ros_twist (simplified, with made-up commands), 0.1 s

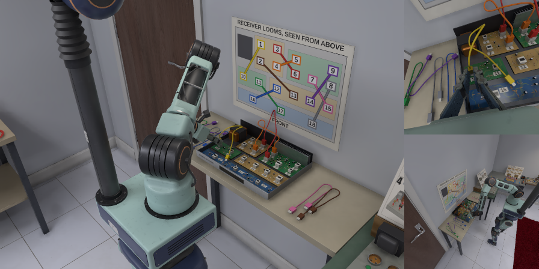R 524 365 54, 72 0 -70, 0 -100 0, 12. Base. Camera -389 -675 991, 52 65 -55, 75 -66 -6

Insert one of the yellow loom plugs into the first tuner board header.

twist: {linear: {x: -0.002, y: 0.000, z: -0.009}, angular: {x: 0.00, y: 0.00, z: 0.00}}
gripper: {position: 0.000}
cmd_vel: {linear: {x: 0.000, y: 0.000}, angular: {z: 0.00}}
